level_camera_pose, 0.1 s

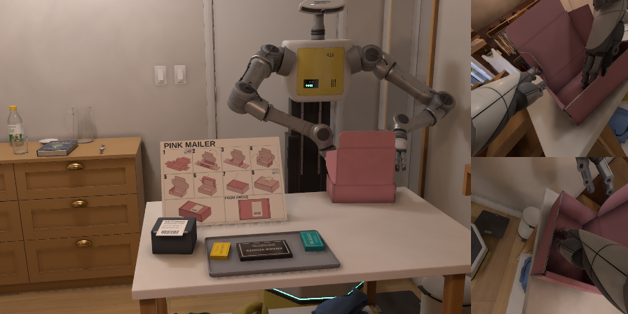R 379 616 1849, -24 97 6, 93 24 -26, 39, tips 30 105 101, 29 155 105, 5 166 110, -19 153 109. L 607 557 1849, -8 97 -24, 27 25 93, 41, tips 30 -104 101, 30 -156 100, 4 -166 110, -19 -157 105. Base. Camera 633, -1 25 97, 100 2 0
R595654712476597506593524474039t500500500i500500500m500500500r500500500 L652639712492597476527525593041t500500500i500500500m500500500r500500500 B500500500

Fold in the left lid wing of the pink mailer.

R593657713468594509591533474025m501475521r500503495 L653639713492597476528525593041i503499500
